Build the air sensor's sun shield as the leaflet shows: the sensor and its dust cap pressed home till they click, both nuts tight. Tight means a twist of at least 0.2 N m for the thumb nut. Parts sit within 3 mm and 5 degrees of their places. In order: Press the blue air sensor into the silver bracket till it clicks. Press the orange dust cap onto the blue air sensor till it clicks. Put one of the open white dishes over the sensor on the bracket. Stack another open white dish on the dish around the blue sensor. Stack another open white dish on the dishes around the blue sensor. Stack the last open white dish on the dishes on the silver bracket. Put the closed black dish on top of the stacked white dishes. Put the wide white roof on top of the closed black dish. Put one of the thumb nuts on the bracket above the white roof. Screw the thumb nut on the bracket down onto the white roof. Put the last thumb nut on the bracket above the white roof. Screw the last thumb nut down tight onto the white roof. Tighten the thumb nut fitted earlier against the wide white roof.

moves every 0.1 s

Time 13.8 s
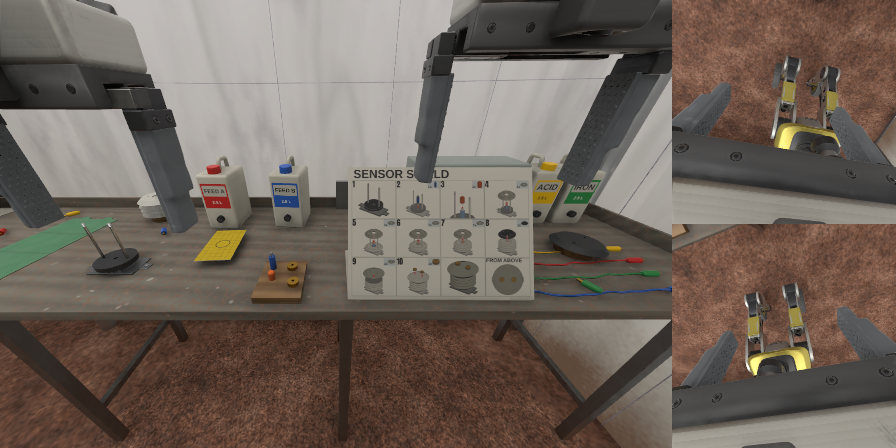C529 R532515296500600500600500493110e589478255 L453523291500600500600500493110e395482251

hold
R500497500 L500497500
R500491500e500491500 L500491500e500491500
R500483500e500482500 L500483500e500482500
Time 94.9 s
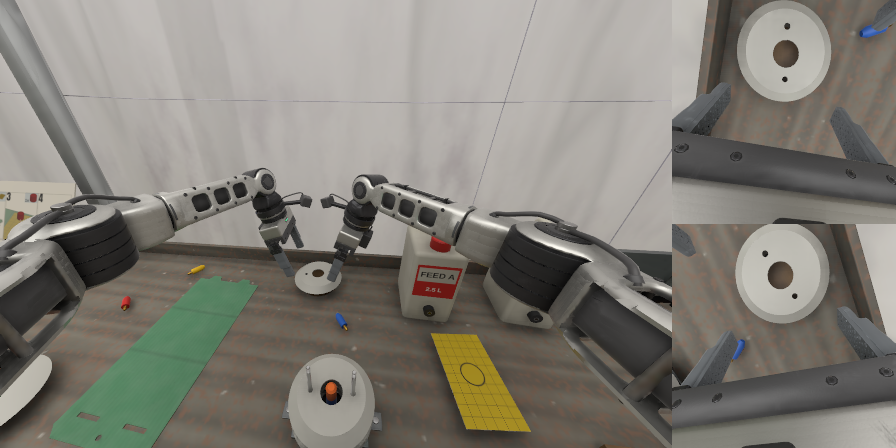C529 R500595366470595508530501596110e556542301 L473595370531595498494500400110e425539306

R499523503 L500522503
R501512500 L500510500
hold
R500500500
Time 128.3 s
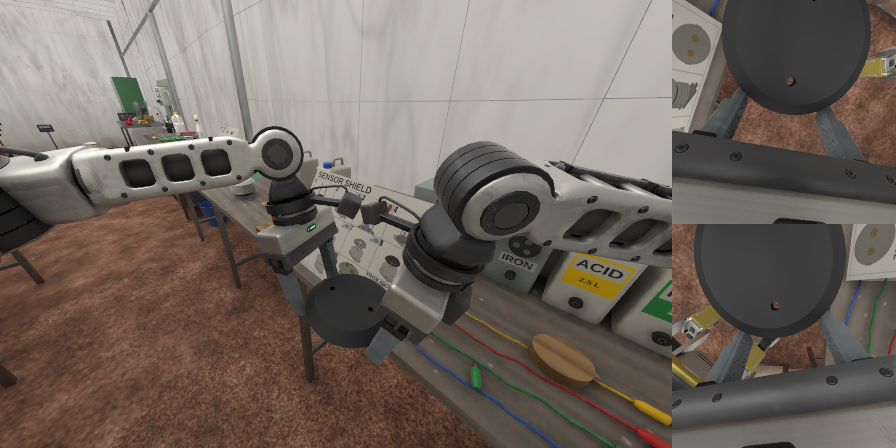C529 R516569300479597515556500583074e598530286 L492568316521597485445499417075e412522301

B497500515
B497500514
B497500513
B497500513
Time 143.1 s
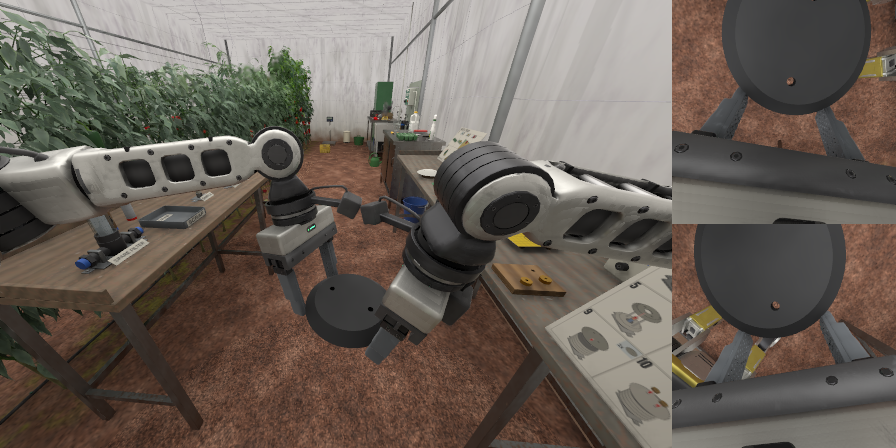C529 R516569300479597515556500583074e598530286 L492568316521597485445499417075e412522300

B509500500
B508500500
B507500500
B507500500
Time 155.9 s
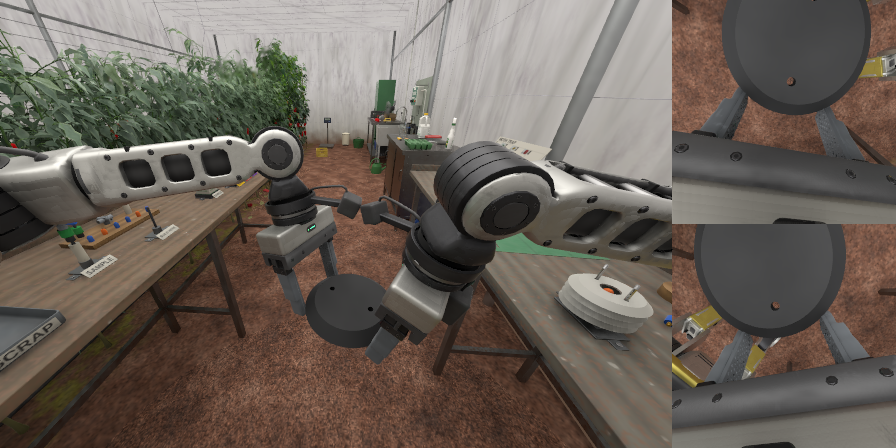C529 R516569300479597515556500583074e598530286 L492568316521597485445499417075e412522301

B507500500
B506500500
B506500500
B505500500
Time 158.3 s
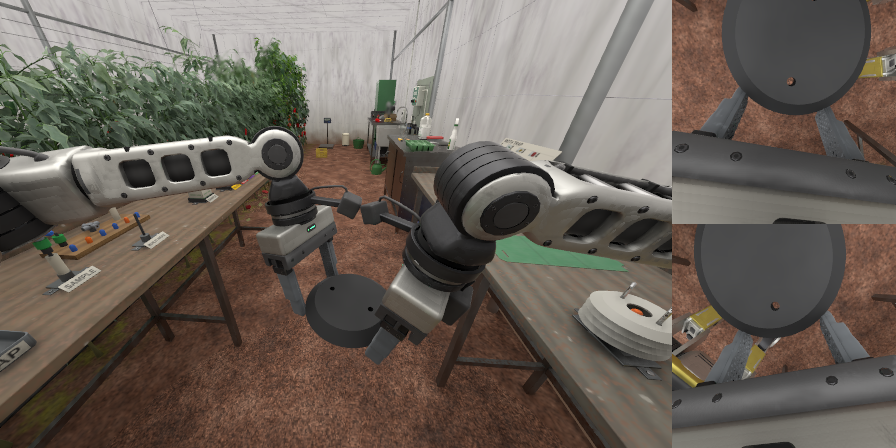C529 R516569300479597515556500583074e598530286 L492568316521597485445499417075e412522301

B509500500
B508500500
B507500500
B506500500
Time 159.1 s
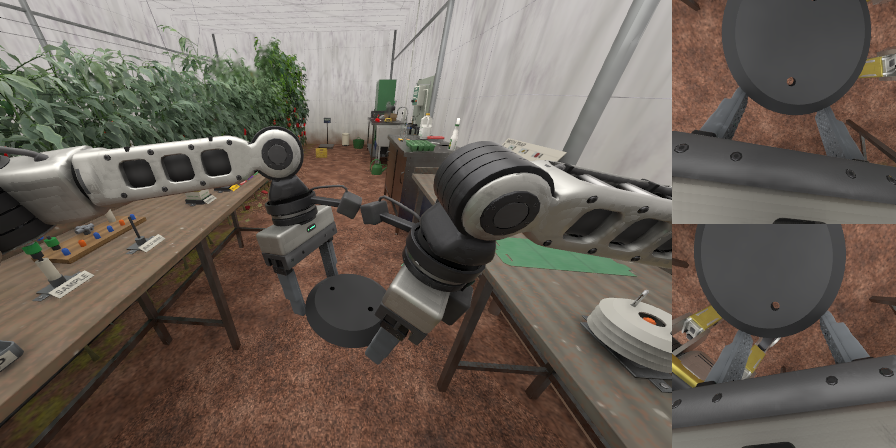C529 R516569300479597515556500583074e598530286 L492568316521597485445499417075e412522301

B502500500
B504500500
B506500500
B507500500
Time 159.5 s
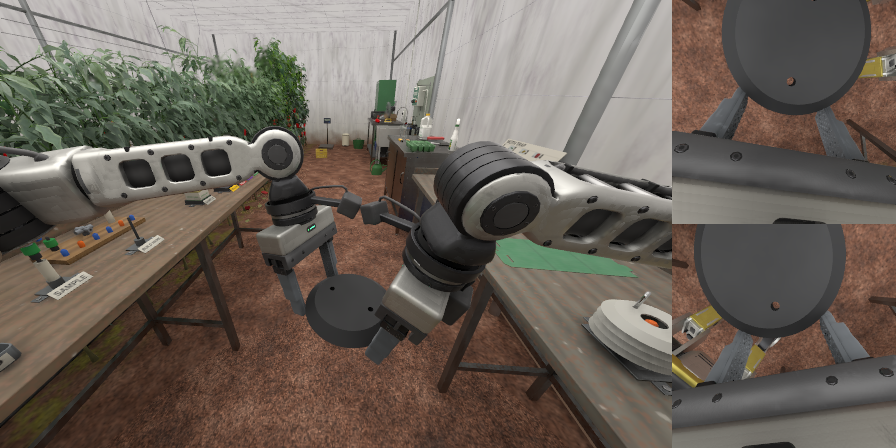C529 R516569300479597515556500583074e598530286 L492568316521597485445499417075e412522301

B508500500
B509500500
B510500499
B510500499
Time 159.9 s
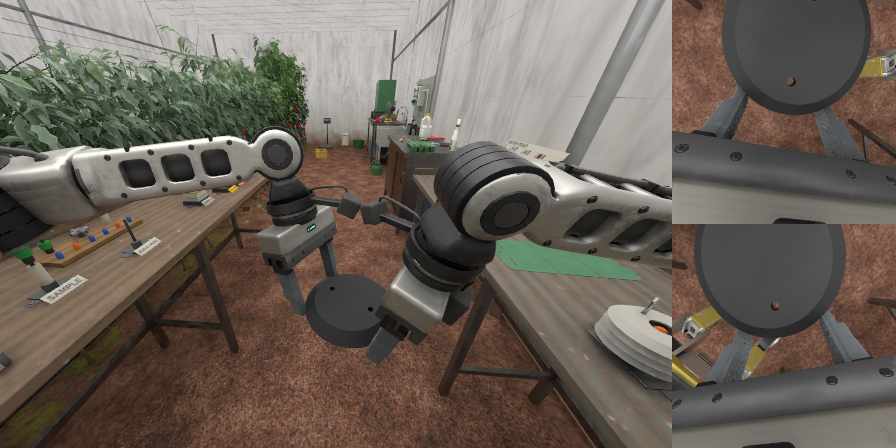C529 R516569300479597515556500583074e598530286 L492568316521597485445499417075e412522301

B510500500
B510500501
B510500500
B509500500
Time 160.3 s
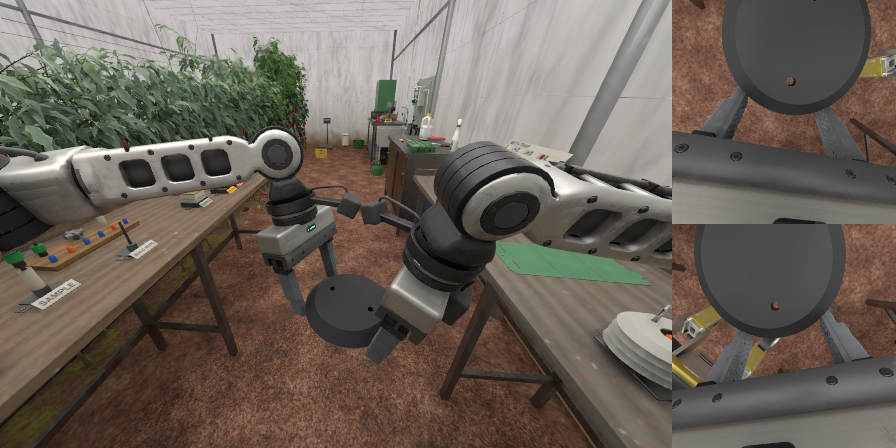C529 R516569300479597515556500583074e598530286 L492568316521597485445499417075e412522301

B508500500
B507500500
B506500500
B505500500
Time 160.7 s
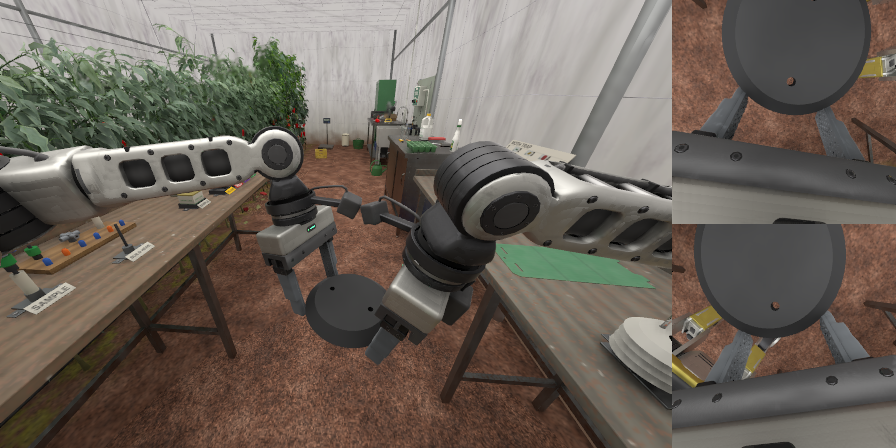C529 R516569300479597515556500583074e598530286 L492568316521597485445499417075e412522301

hold
B501500500
B502500500
B503500500
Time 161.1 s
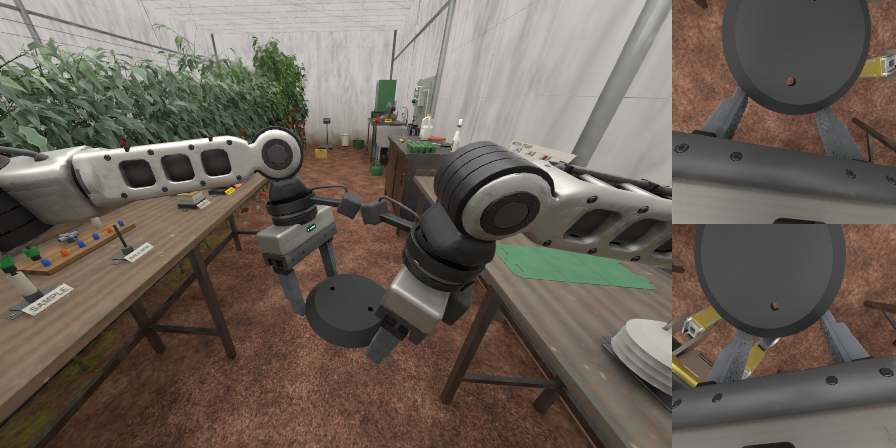C529 R516569300479597515556499583074e598530286 L492568316521597485445499417075e412522301

B503500500
B502500499
B502500497
B503500494
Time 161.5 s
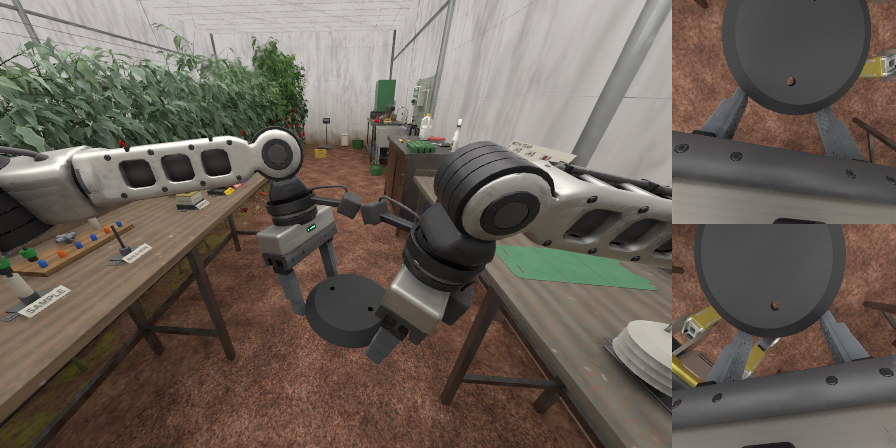C529 R516569300479597515556500583074e598530286 L492568316521597485445499417075e412522301

B504500492
B506500490
B507499488
B508499486
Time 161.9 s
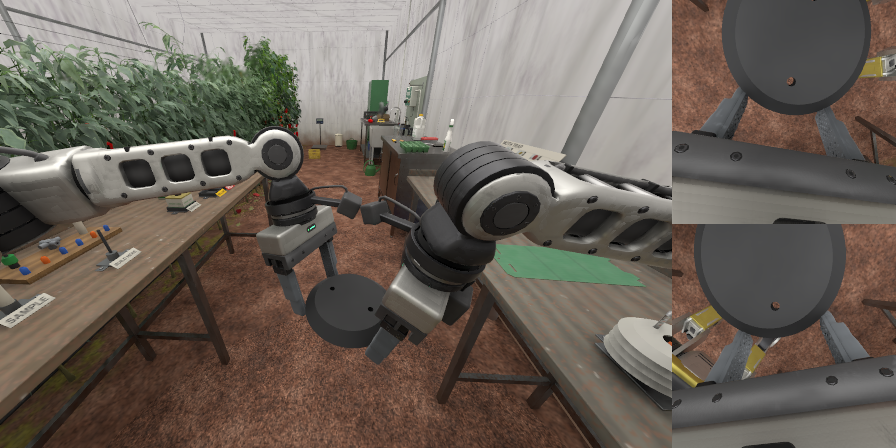C529 R516569300479597515556500583074e598530286 L492568316521597485445499417075e412522301

B509500484
B510500483
B510500483
B510500483
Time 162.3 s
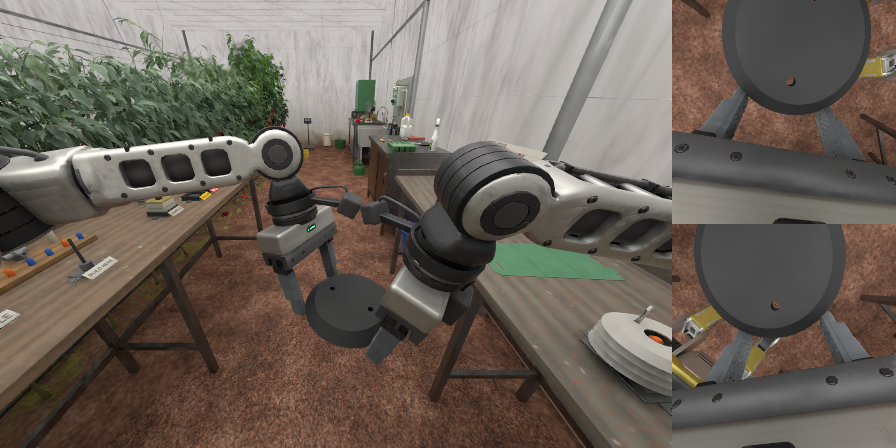C529 R516569300479597515556500583074e598530286 L492568316521597485445499417075e412522301

B509500484
B509500484
B508500485
B508500487
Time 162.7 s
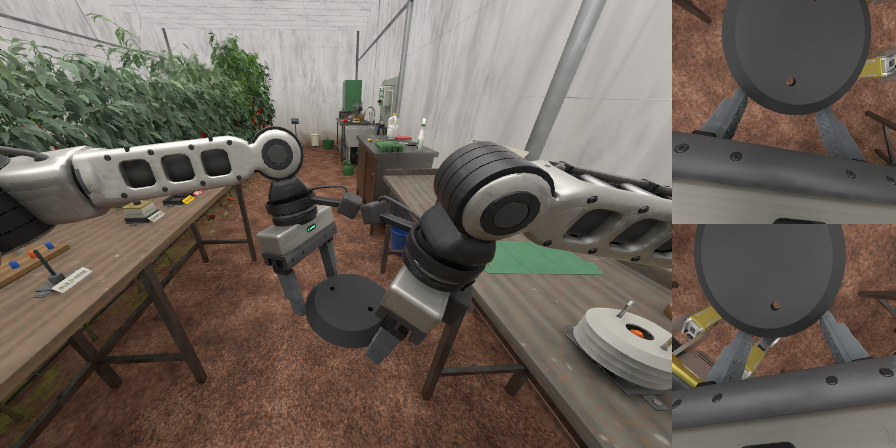C529 R516569300479597515556500583074e598530286 L492568316521597485445499417075e412522301

B506500490
B505500492
B503500494
B502500496
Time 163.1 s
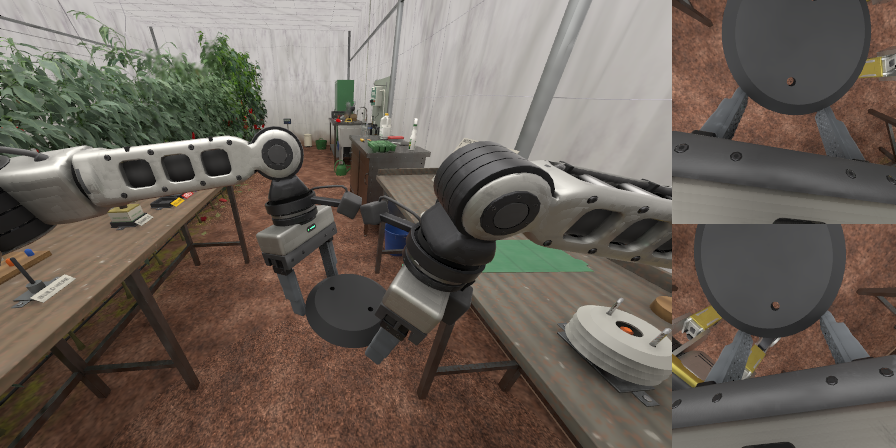C529 R516569300479597515556500583074e598530286 L492568316521597485445499417075e412522301

B502500497
B505500491
B512500480
B519499467
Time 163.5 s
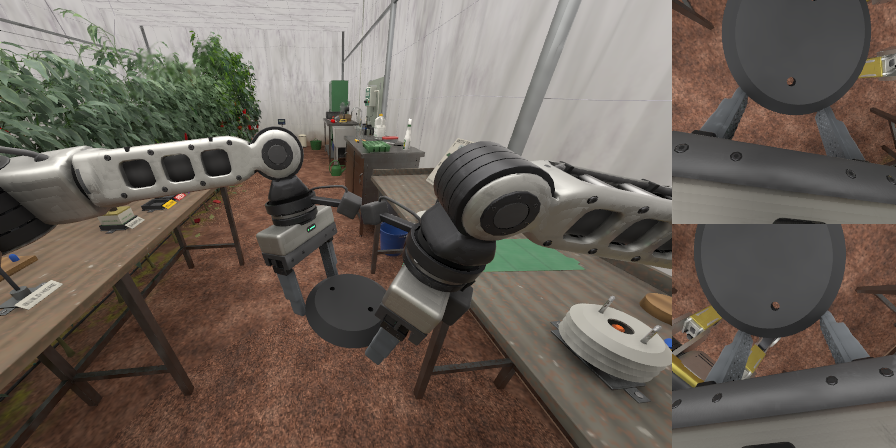C529 R516569300479597515556499583074e598530287 L492568316521597485445500417075e412522301

L506500498 B526499456
R497499503 B531498446
L506500497 B536498437
B540498431
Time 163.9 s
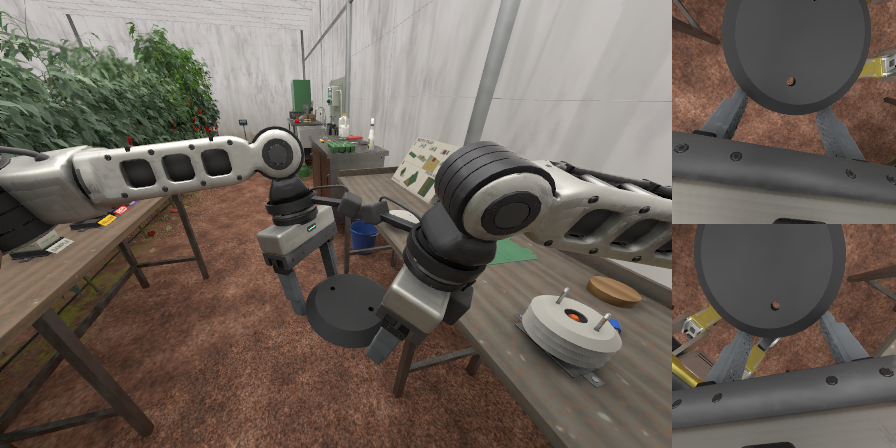C529 R516569300479597515556499583074e598530286 L492568316521597485445500417075e413522301

R497499502501500502500 L506500497 B543497426
R496499502 B544497423
B545497422
B544497423
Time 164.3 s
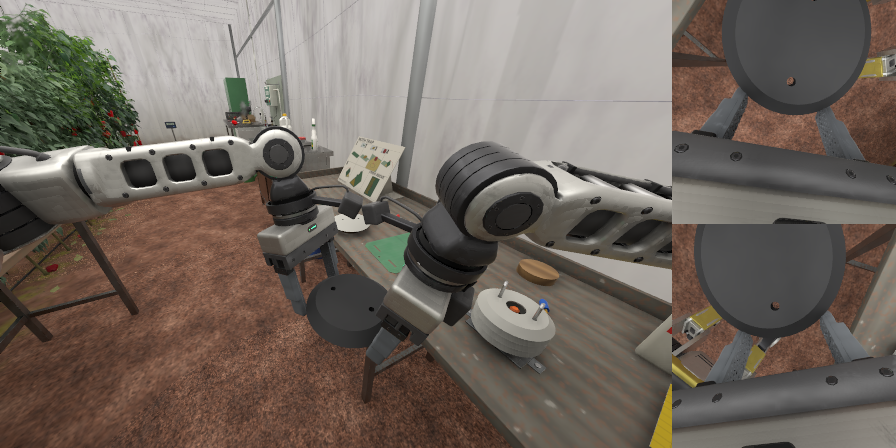C529 R516569299479597515557500582074e598530286 L492568316521597485444499417075e412522301

B543497426
B540497430
B536497437
B530498446
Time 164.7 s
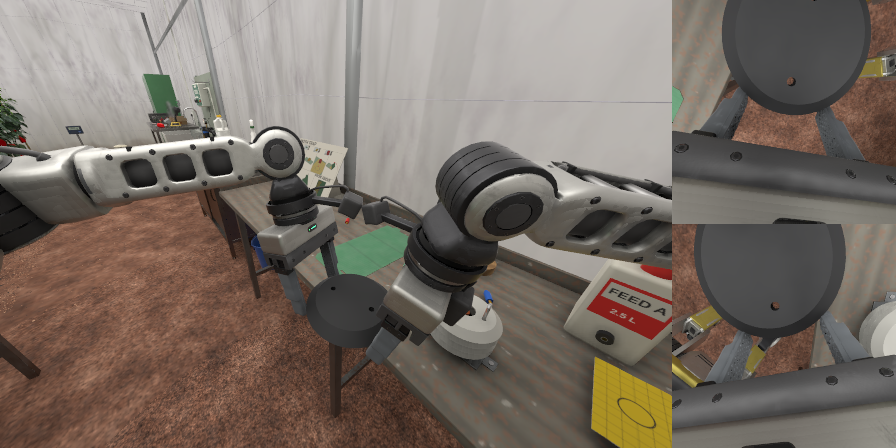C529 R516569299479597515557500582074e598530286 L492568316521597485444499417075e413522301

B525499456
B519500467
R495498502 B512500479
L504499496 B505500491
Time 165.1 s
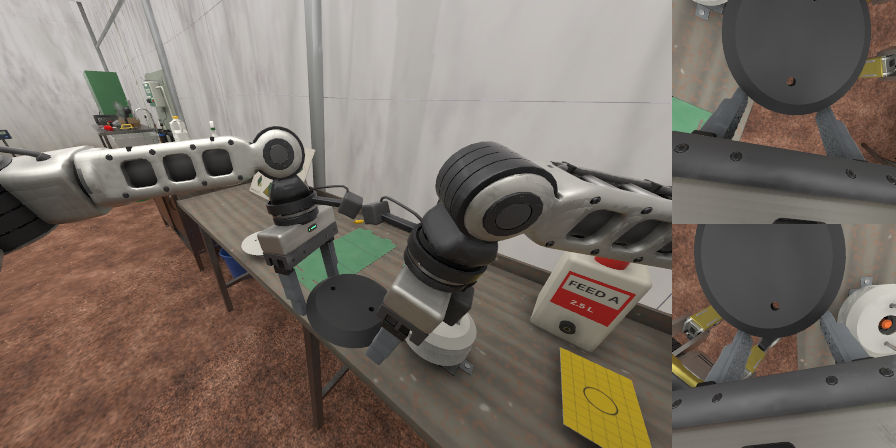C529 R516569299479597515557500582074e598530285 L492569316521597485444499417075e412522300

R494498501501499501500 L503499495
hold
hold
R496499503501499502500
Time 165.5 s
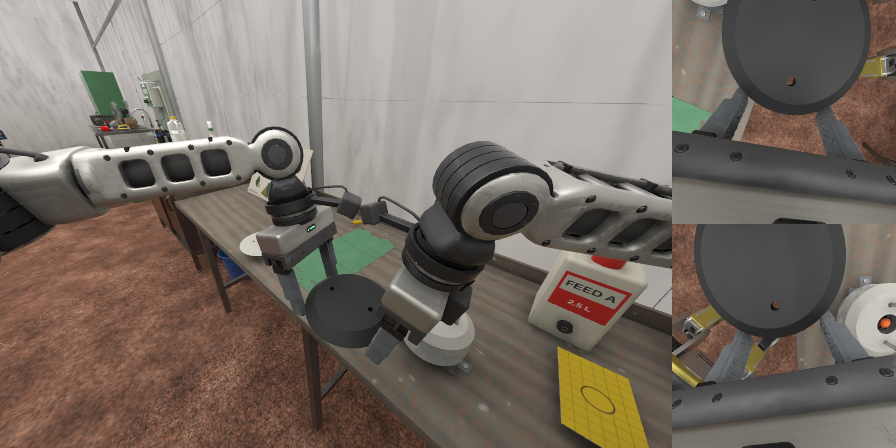C529 R516569300479597515557500582074e598530286 L492568316521597485444499417075e412522301

hold
hold
R506499506501500502500 L516500501499502498500
R518499510501501502500 L528500506
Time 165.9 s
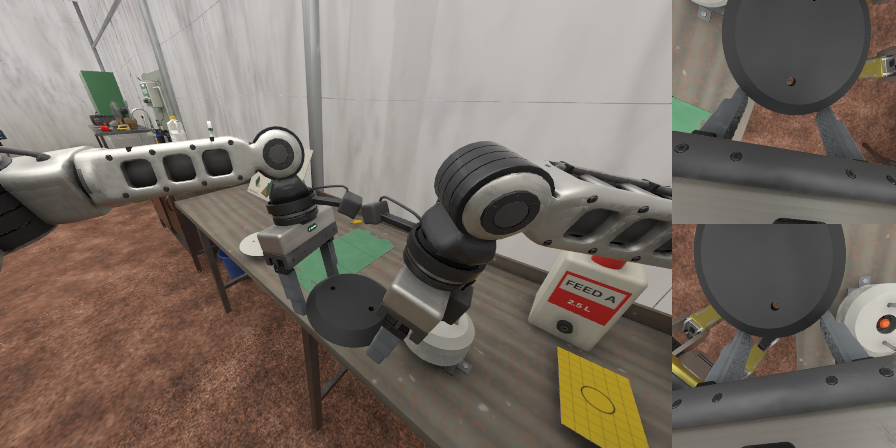C529 R517569300479597515557500582074e599531285 L493568317521597485444499417075e414522301

R529499514501502502500 L540500511499503499500
R535498516501503502500 L545499514500504499500
R538498518501503501500 L549500515500504499500
R539499518501503501500 L550500515500504498500e552499508
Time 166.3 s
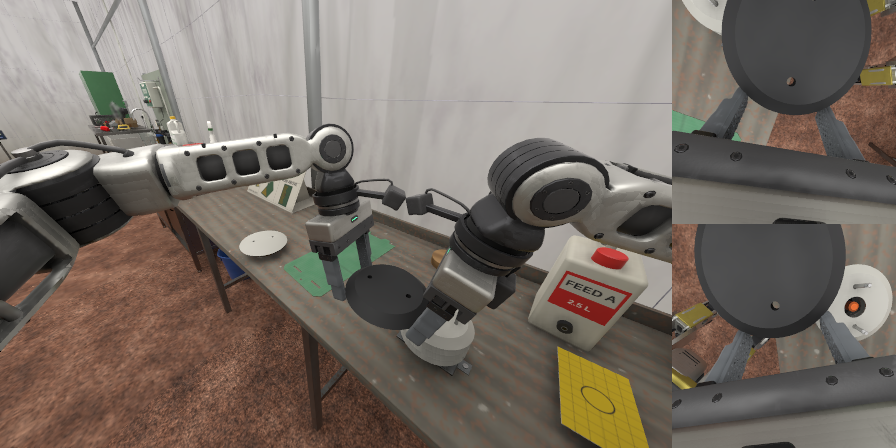C529 R532569306479597516561500580074e610533275 L509568323520597484440499420075e431523307

R540499518501503501500 L551500515500504498500e554499504
R540499518501503502500 L551500515500505498500e557502500
R538499517501503502500 L549500515500504498500e558504496
R534499516501503501500 L545500513500504498500e556503491
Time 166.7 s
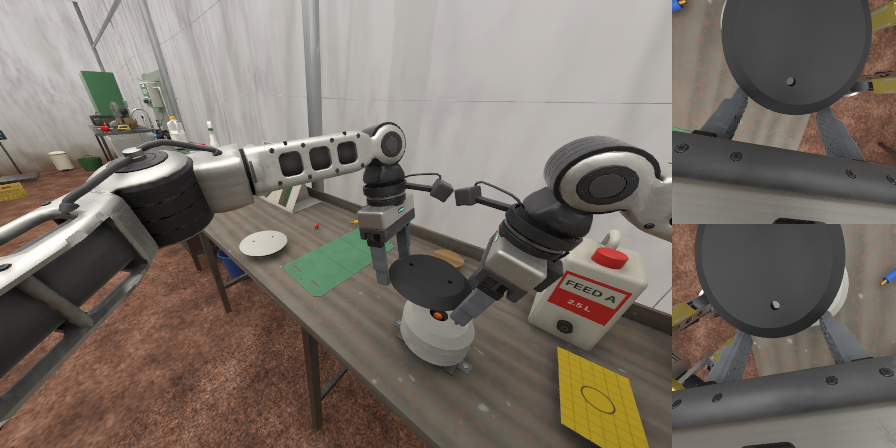C529 R550569312480596517565500576074e618535263 L528569331519597482436498423075e455523306

R526499513501502501500 L536500509500503498500
R517499510501501501500 L527500505500502498500
R508499506501501501500 L517500501
hold
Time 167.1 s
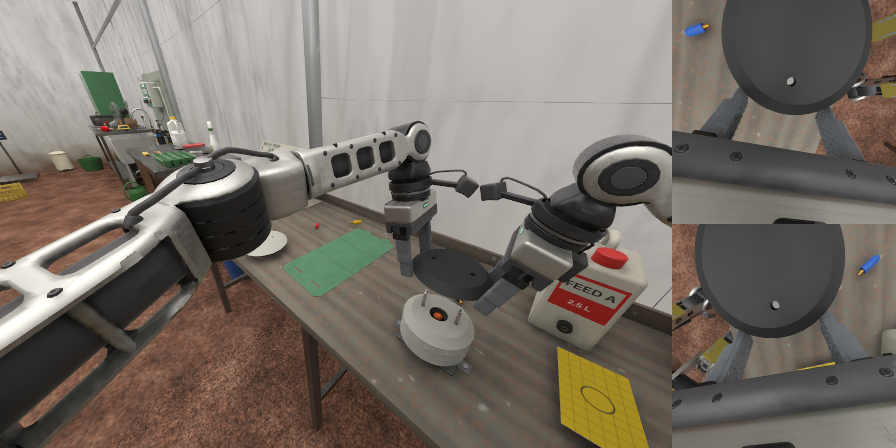C529 R560569316481597518567500574074e621536259 L538569335519596482434499425075e470524302

hold
hold
R497509502 L505509496500501499500
R496520501 L505520496
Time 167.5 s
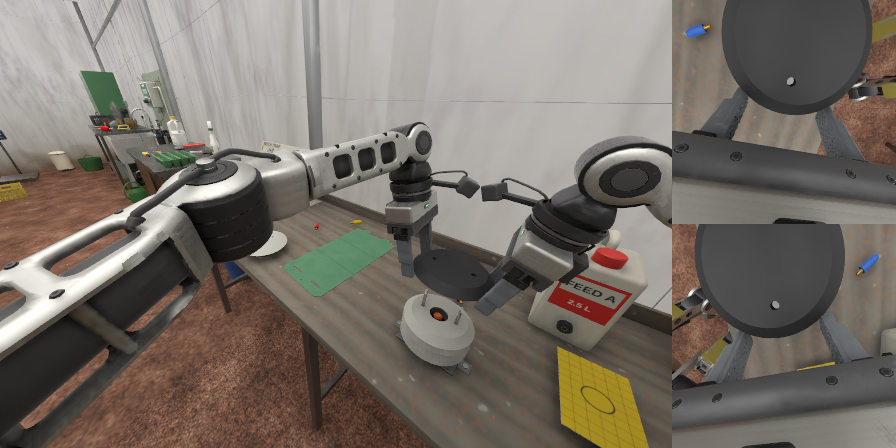C529 R560570316481596518567499574074e621536258 L538570335519597482434499425075e470525303

R496525501 L505525495
R496523500 L505524495499501498500
R497519501501500501500 L505520495
R497515501 L505516496
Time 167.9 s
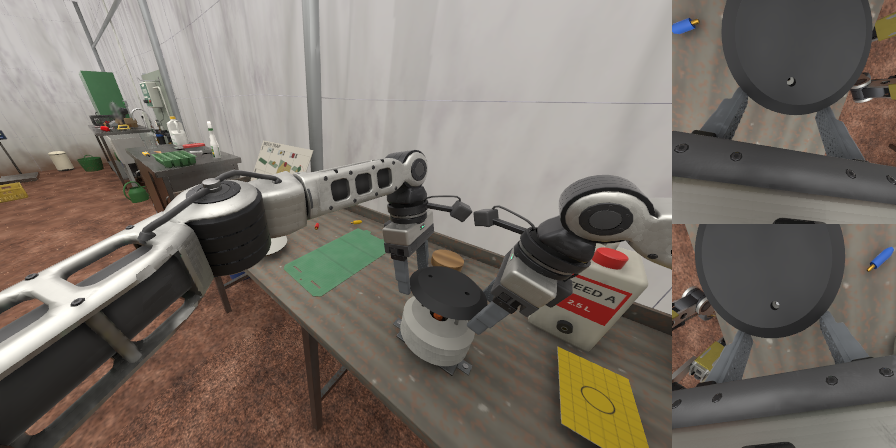C529 R560580315481596518568499574074e622539256 L538580335519596482433499426075e469530304

R497511502 L505511496500501499500
R497508502 L505508496
R497506501 L505506496
R496505502 L505506496
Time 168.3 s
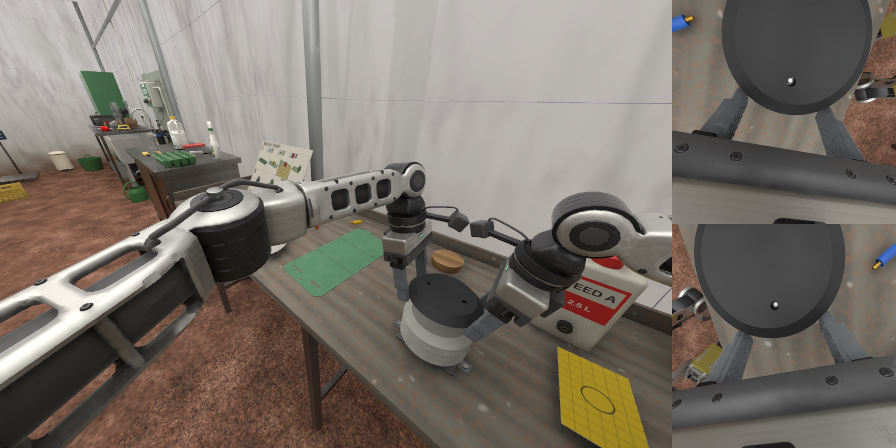C529 R560584315481596518568499573074e622541256 L539584335519597482433499426075e469533304

R496503502 L504504496
hold
hold
hold
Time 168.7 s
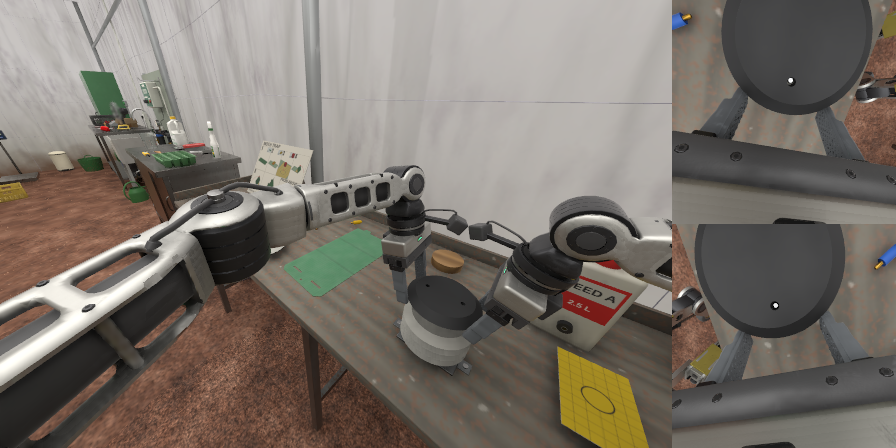C529 R560585315481596518568499573074e622541256 L538585335519597482433499426075e468533304

R497508502 L505509496
R497517502 L505518496
R497519501 L505519495
R497514501 L505514495e500505500
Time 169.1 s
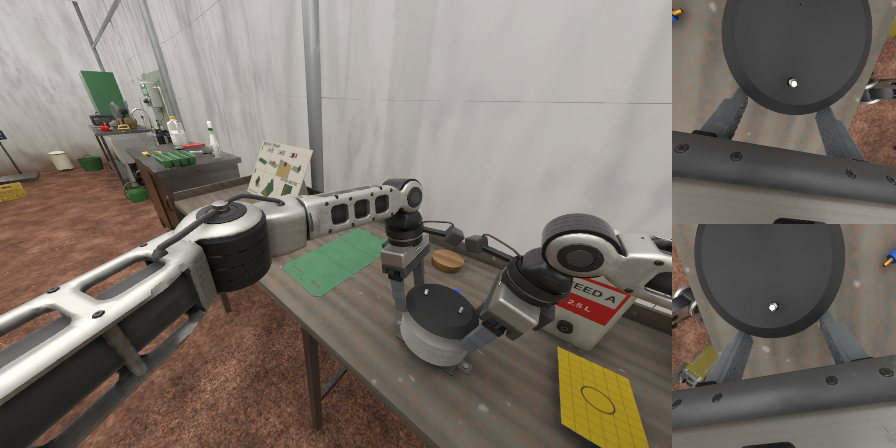C529 R560592315481597518568499573074e622543255 L538592335519597482433499426075e468536304

R497510502 L504510496e501503500
R497507502 L505508496e502502500
R497504502 L505505496e502502499
Le501501499
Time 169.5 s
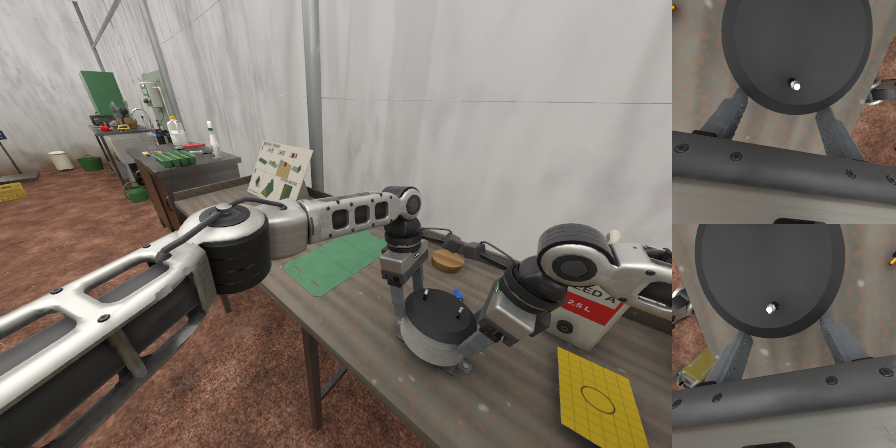C529 R560594315481596518568499573074e622544255 L538594335519597482433499426075e468537304

L504500496
hold
R497500502500500501536 L504500496499501499535
hold
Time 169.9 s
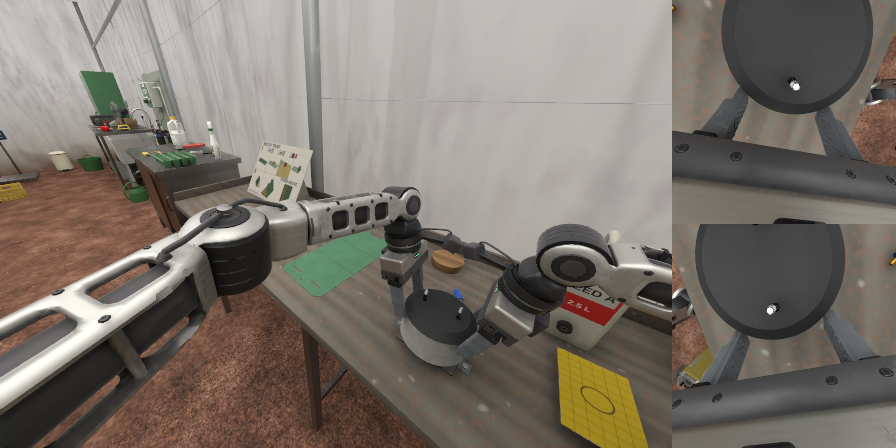C529 R559594316481596518568500573097e622544255 L539594334519596481432499426088e469537304

hold
hold
R500497500 L500497500
R500486500 L500487500
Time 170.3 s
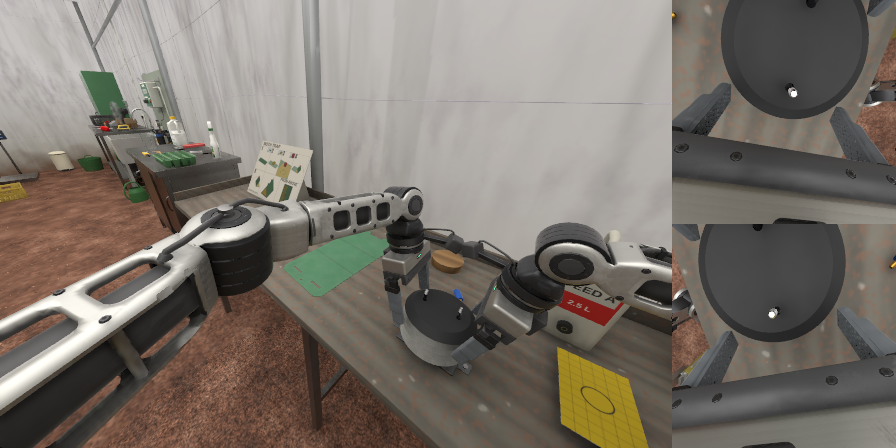C529 R559593316480596518568500573110e622544256 L539594334519596481432499427110e469537304

R500472501e501489501 L500474500500499500500
R498460505500497500500e498484508 L497461502500497500500
R496456512500493500500 L492456506500493500500
R492468526500484500500 L481467513500485500500
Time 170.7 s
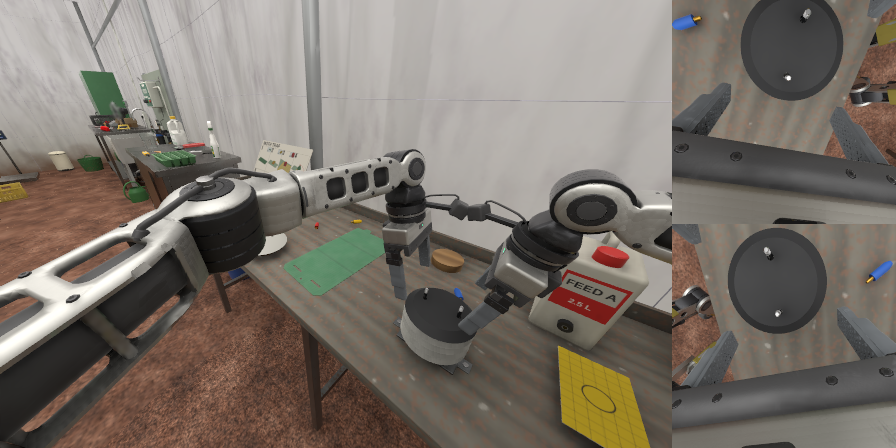C529 R558576320479596517562500578110e621538259 L537577336521596483438500421110e467530304

R488483539500476500500 L472481519500478500500e466484507
R486494546500473500500 L467493522500474500500
R486498547500473500500 L467498523500473500500
R487500546500473500500 L467499522500473500500
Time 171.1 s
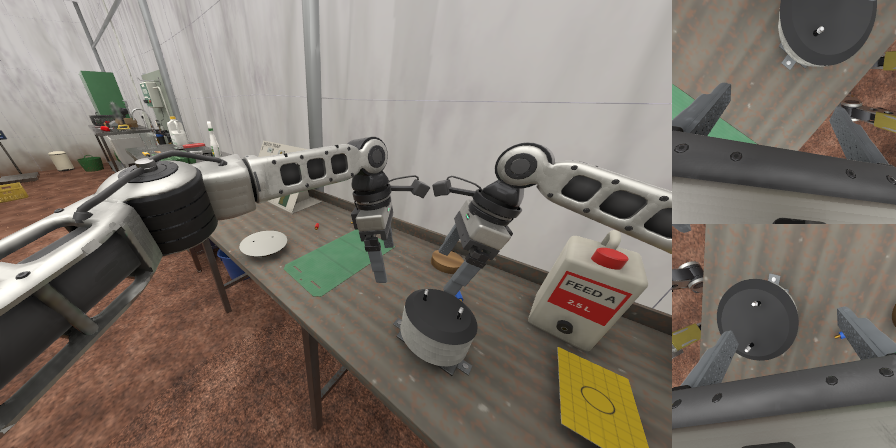C529 R552574339473596507527501596110e610537276 L524574345526596492472500404110e452526307

R487500544501474500500 L467499522500474500500
R490500536501479500500 L472499518500479500500
R493500526501485500500 L479499514500484500500
R497500514501492499500 L489500507500491500500
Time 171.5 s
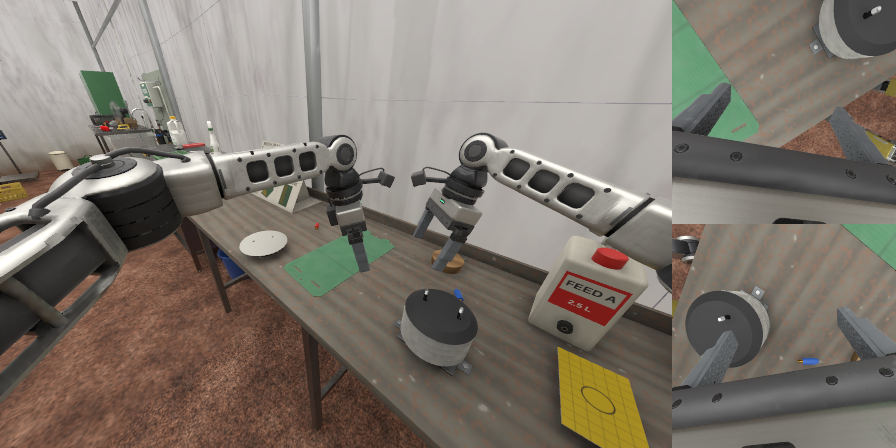C529 R548574352472596499499500600110e595536288 L513574352527596500501500400110e441525308

hold
hold
L501500500
hold
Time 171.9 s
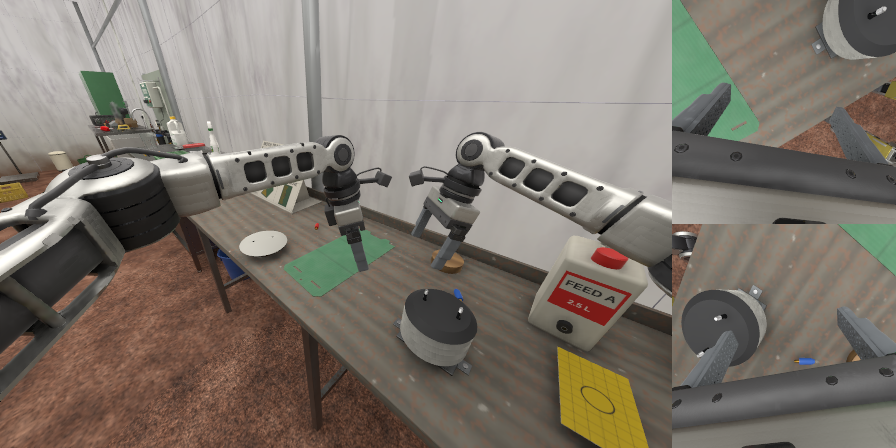C529 R548574353473596500498500600110e593536289 L512574352527596500502500400110e441525308

B499500501
B494500509
B486500525
L498499499 B476499542
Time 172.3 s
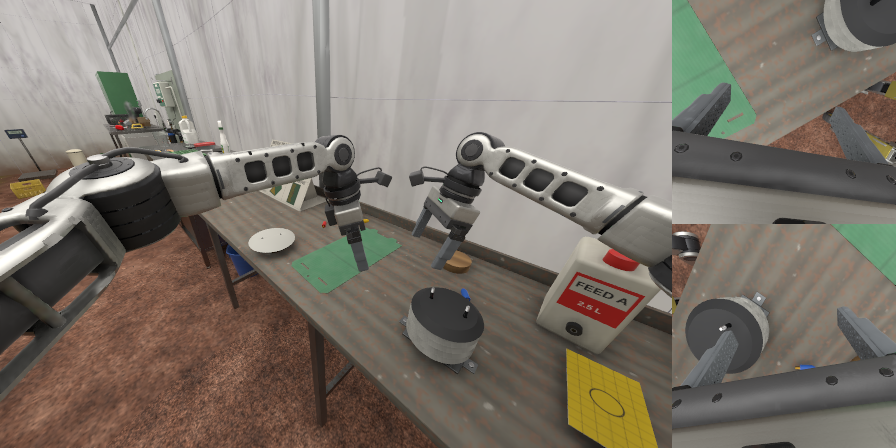C529 R548574353473596500498500600110e595536289 L512574352527596500502500400110e442525310

R498499499 B468498556
R498499500 B463498564
L500499499500499500500 B461498567
L499500500 B462498565
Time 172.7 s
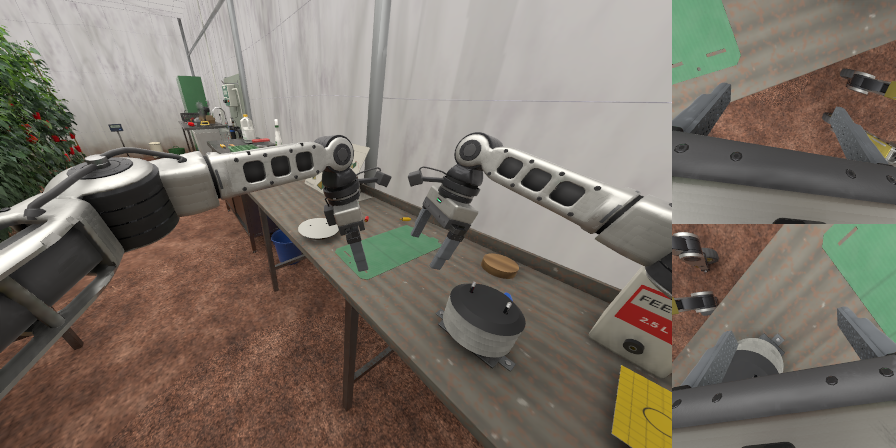C529 R548574353473596500498500600110e595536289 L512574352527596500503500400110e443525311

B467498557
B475499544
R502501501 L502501501 B485499528
B495499513
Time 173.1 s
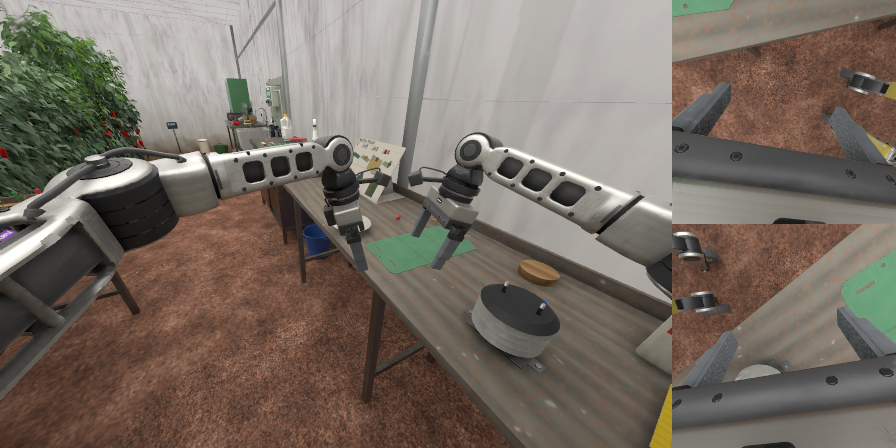C529 R548573353473596500498500600110e594536290 L512574352527596501503500400110e441525309

R502501500 L502501501500501500500 B508500511
R502501500 B523501523
R498501502 B537502541
R497502503 L498502503 B548502555
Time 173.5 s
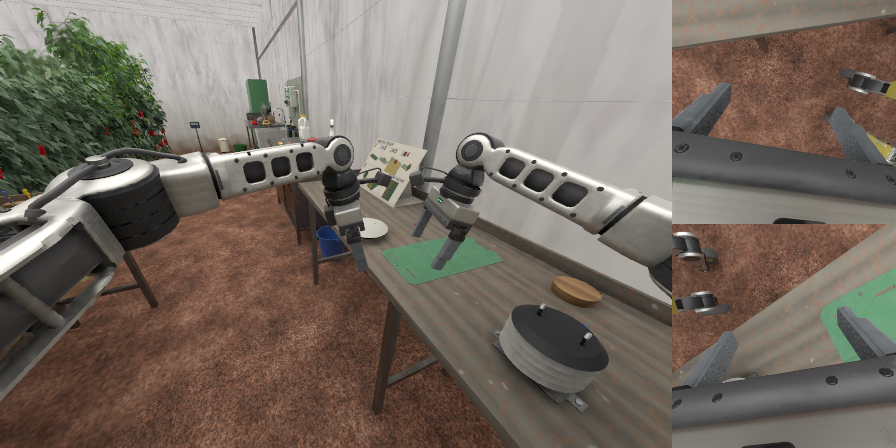C529 R548574353473596500498500600110e595536285 L512574352527596501502500400110e442525307

B555503564
L499500500 B558503568
R499500501 B558504569
B554504564
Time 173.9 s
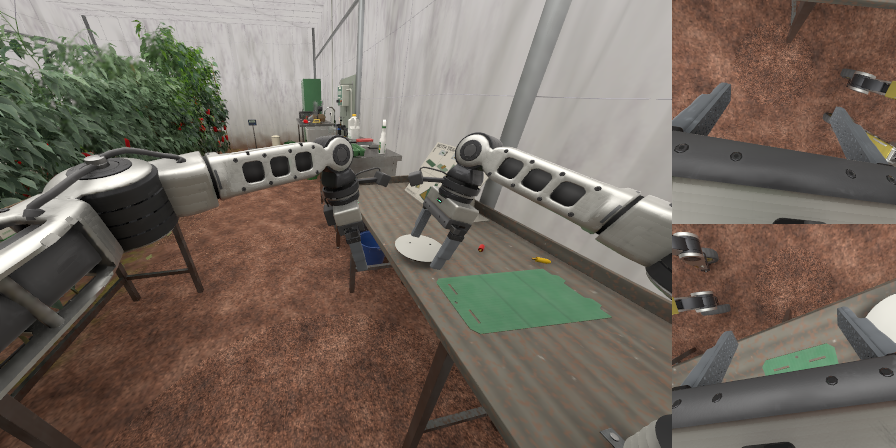C529 R548574353473596499498500600110e595536284 L512574352527596500502500400110e442525306

B547503555
B536501542
R501499498 B522501527
B509500509
